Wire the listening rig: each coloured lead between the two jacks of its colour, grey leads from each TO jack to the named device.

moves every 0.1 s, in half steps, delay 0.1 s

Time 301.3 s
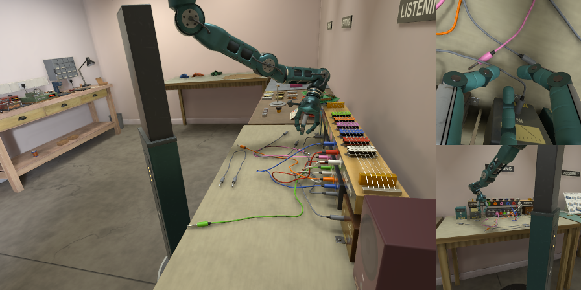C522 R588603521480598508548503588029t500477652i520511652m480511653e547526521

hold
R482518496497500503500
R466538494492506504500
R455566494481526493500
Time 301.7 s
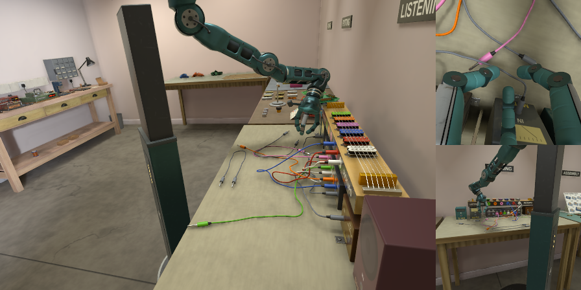C522 R586606520479597506548505588029t500477652i520511652m480511653e545529521

R461578496472544479500
R475568493474542473500
R493544489484530475500
R510522480494516483500
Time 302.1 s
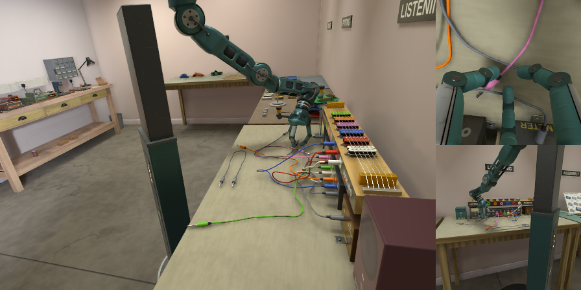C522 R580619519492600494569510571029t500477652i520511652m480511653e537539521

R517510470497506490500
R519506473500500496500
R513512483
hold
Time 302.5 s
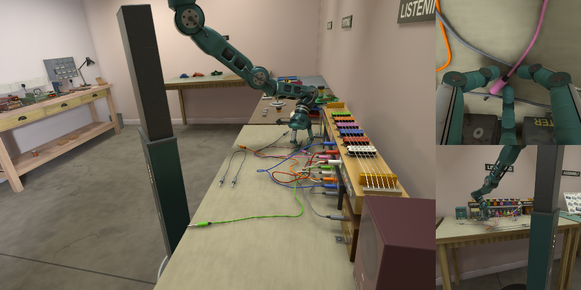C522 R583621514498600493573506568030t500477652i520512652m480511653e538537519

hold
Ri498499501
hold
R505508493i498499502
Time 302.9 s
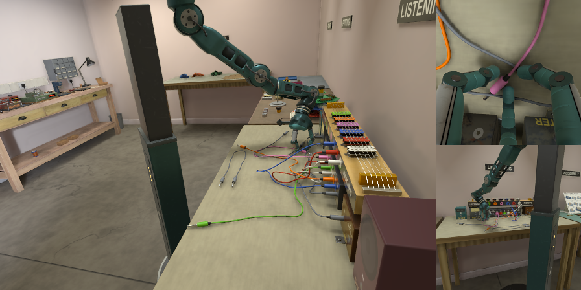C522 R583622514498600493573506568029t500477652i520512651m480511653e539537519

R507504492500502496500
R510500491501504492500
R510506491501502492500i498499501
R509512493500502494500
